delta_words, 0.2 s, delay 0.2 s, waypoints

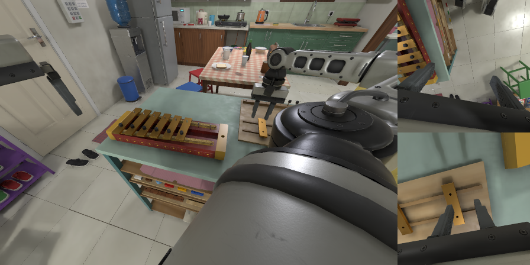R 252 336 442, -3 100 -9, -96 -1 28, 40. L -287 154 180, 0 100 0, -63 0 -78, 110. Base. Head -51 44. Camera 429, 0 70 71, 100 0 0

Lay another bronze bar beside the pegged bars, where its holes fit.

R right 34 down 22 away 6 tipnear 2 ccw 1 L away 1 B500500500
